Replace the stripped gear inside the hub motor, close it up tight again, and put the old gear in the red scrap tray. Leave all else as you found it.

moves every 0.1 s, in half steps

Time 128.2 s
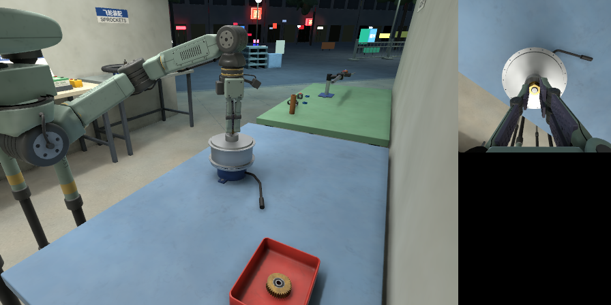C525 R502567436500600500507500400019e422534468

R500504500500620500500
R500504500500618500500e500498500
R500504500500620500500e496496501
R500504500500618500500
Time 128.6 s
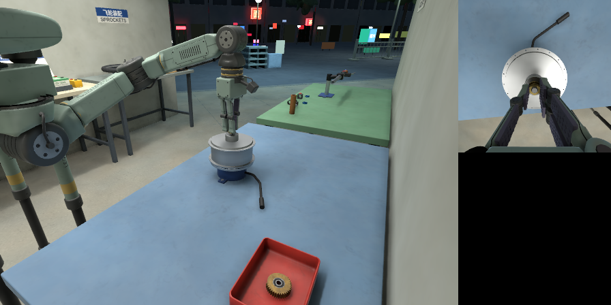C525 R502567436500600500431501428019e422533468

R500504500500618500500e503504500
R500504500500620500500e500498500
R500502500500618500500
R500502500500616500500e503504500
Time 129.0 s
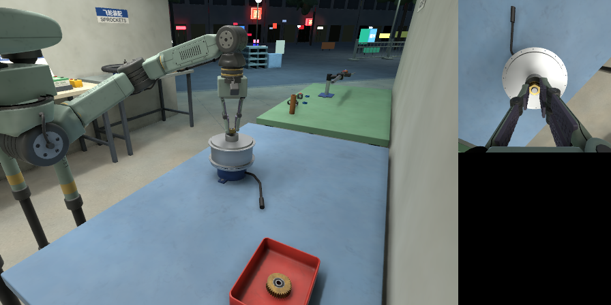C525 R502567436500600500400500504019e422534468

R500502500500618500500e499496498
R500502500500616500500
R500502500500618500500e503502500
R500504500500616500500e500496500
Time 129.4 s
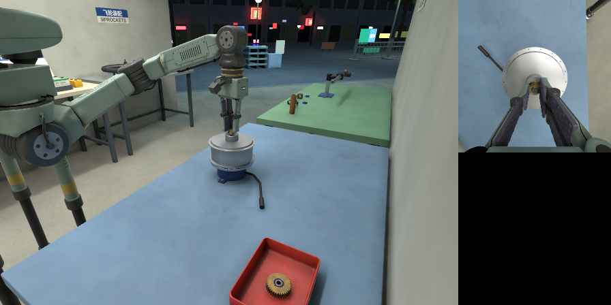C525 R502567436500600500435500576019e422534468

R500504500500612500500
R500502500500572500500
R500502500500528500500
hold
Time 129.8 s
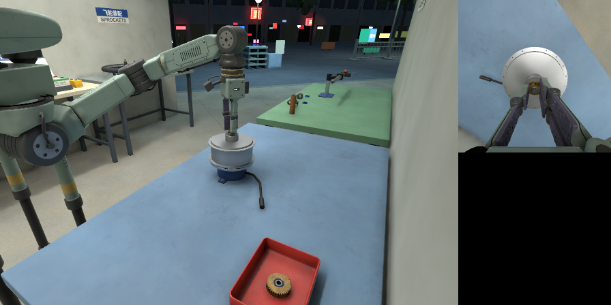C525 R502567436500600500473500596019e423535468

hold
R500502500500500500510
hold
hold
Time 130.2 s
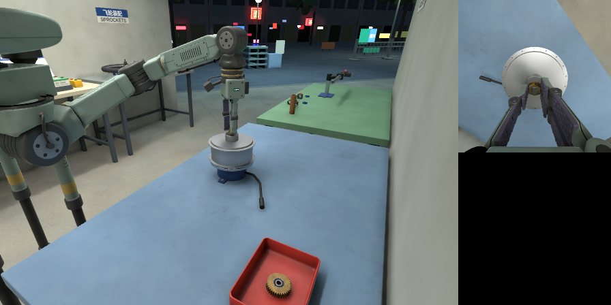C525 R502568436500600500473500596026e422535468

hold
R500500500500494500500
R500500500500474500500
R500500500500448500500
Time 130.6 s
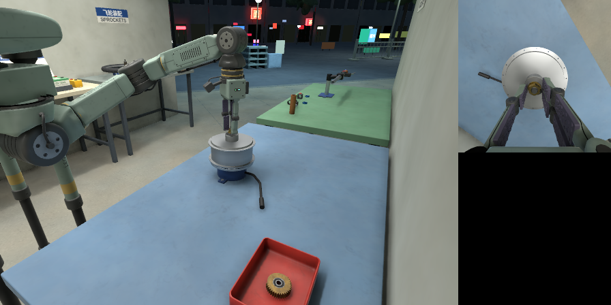C525 R502568436500600500462500592029e422535468

R500498500500418500500
R500500500500396500500
R500500500500384500500
R500500500500382500500e488466492
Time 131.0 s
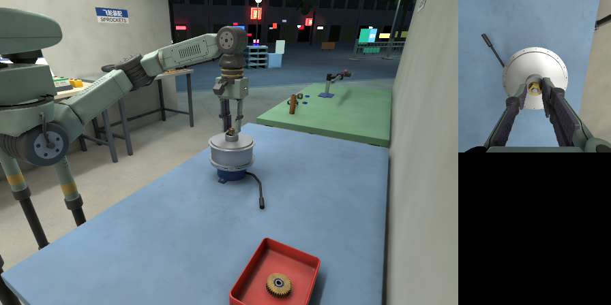C525 R502568435500600500410500543029e421531467

R500500500500380500500
R500498500500382500500e493484495
R500500500500384500500e499498498
R500500500498384501500e499498498
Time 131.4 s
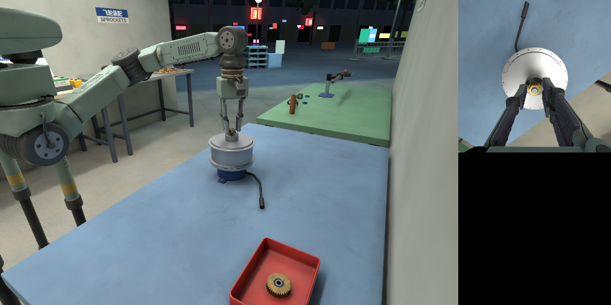C525 R502568436500600500408500462029e419527466

R500500500500380500500e501504502
R498500501500384500500
R500500500500384500500e501504502
R500500500500382500500
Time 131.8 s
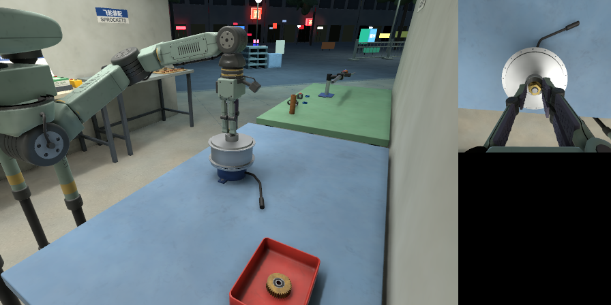C525 R502567436500600500466500406029e419526466

R502500499500380500500e506506500
R500500500500382500500e501504502
R500500500500384500500e500500500
R498500501500382500500e501502502
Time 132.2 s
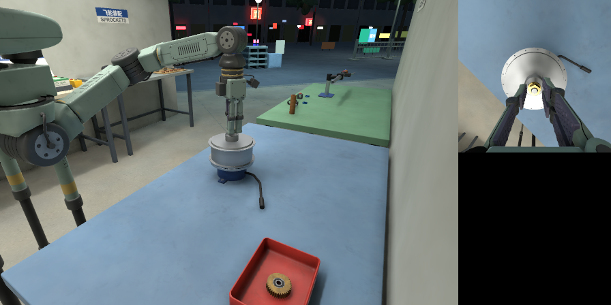C525 R502567436500600500547500412029e419527466

R500498500500384500500
R500500500500382500500e501504502
R500500500501382502500e502502499
R500500500498384501500e503498497
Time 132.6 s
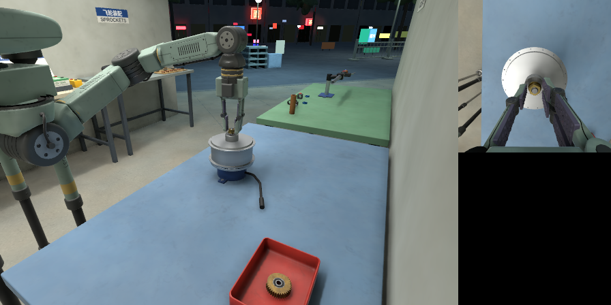C525 R502567436500600500597500476029e419527466

R500498500500384500500e500500500
R498500501500382500500
R500502500500382500500e501504502
R500500500500388500500e503502500
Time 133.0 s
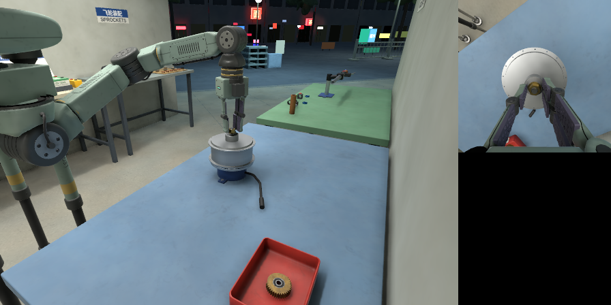C525 R502567436500600500583500555029e419526466

R502500499500430500500
R500500500500472500500
hold
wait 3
R500500500500500500472
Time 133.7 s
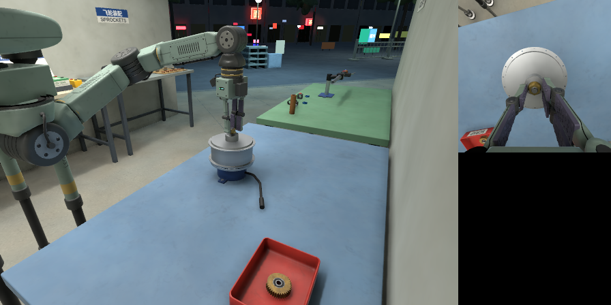C525 R502567436500600500570500572029e419526466

hold
hold
hold
hold
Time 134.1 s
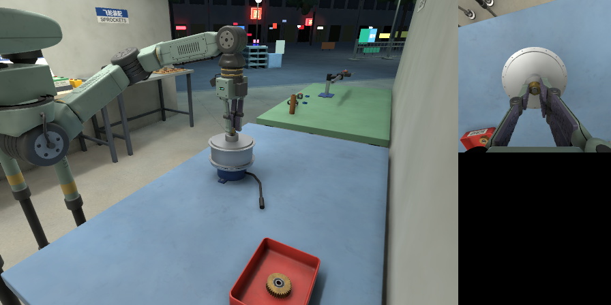C525 R502567436500600500569500572019e419526466

hold
hold
hold
R500500500500514500500
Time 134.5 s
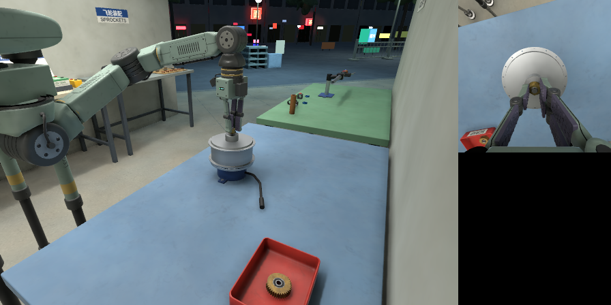C525 R502567436500600500569500572019e419526466

R500500500500538500500
R500500500500568500500
R500500500500594500500
R500500500500610500500
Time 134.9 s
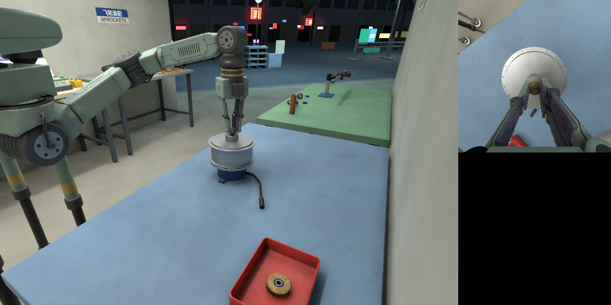C525 R502567436500600500593500535019e420529467

R500500500500616500500
R500500500500618500500
R500500500500618500500
R500500500500616500500e504502499
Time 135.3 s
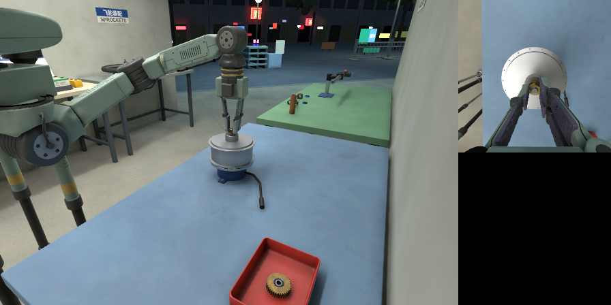C525 R502567436500600500590500455019e422534468

R500500500500618500500
R500500500500616500500e496492498
R500500500500618500500e499494498
R500500500500618500500
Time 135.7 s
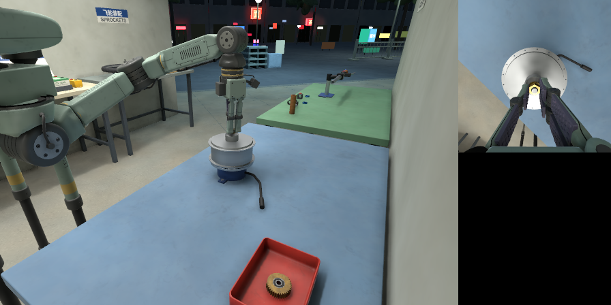C525 R502567436500600500526500404019e422533468

R500500500500616500500e500500500
R500500500499618498500e497496500
R500500500500616500500
R500500500500618500500e500500500
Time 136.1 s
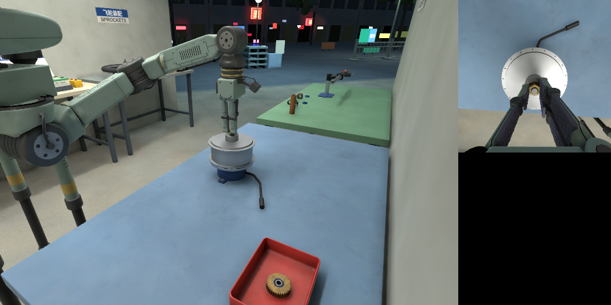C525 R502568436500600500446500416019e422534468

R500500500500616500500e498498501
R500500500500616500500
R500500500498616501500e500500500
R500500500498618501500e499496498
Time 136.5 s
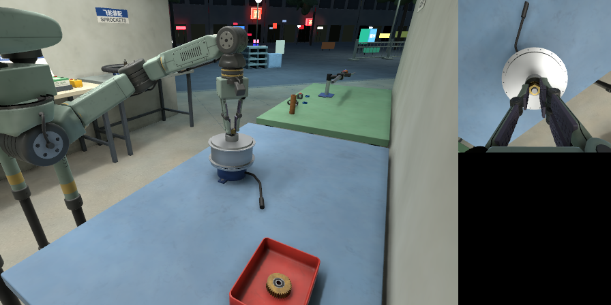C525 R502568436500600500402500482019e422534468

R500500500500618500500
R500500500500620500500e497496500
R500500500500620500500
R500500500500616500500e503506500
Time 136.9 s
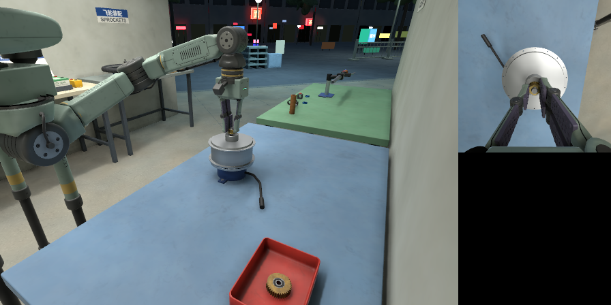C525 R502568436500600500421500562019e422534468

R500500500500616500500e497496500
R500500500499594498500
R500500500500548500500
hold
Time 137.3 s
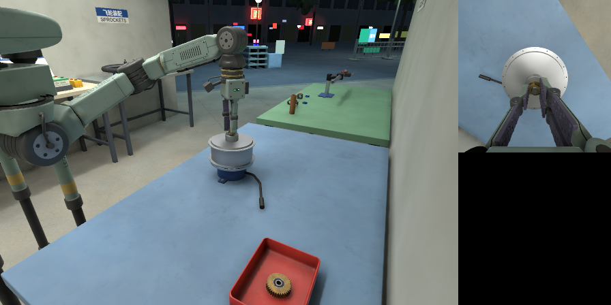C525 R502568436500600500472500596019e422534468

hold
hold
R500500500500500500510
hold
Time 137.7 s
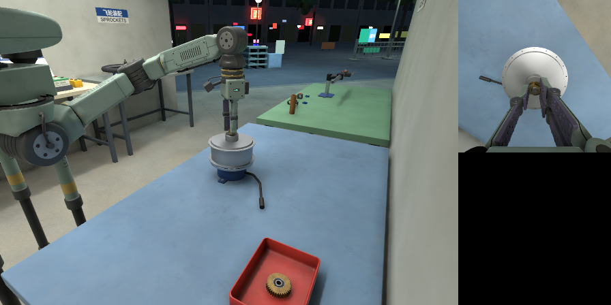C525 R502568436500600500473500596020e422534468

hold
hold
R500500500500486500500e496490498
R500500500500460500500
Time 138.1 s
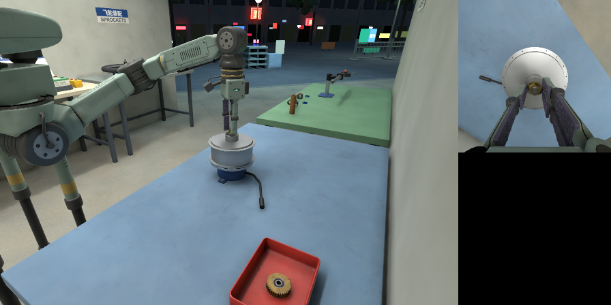C525 R502568435500600500470500595029e422534468

R500498500500430500500
R500498500500406500500
R500500500500390500500
R500500500500386500500
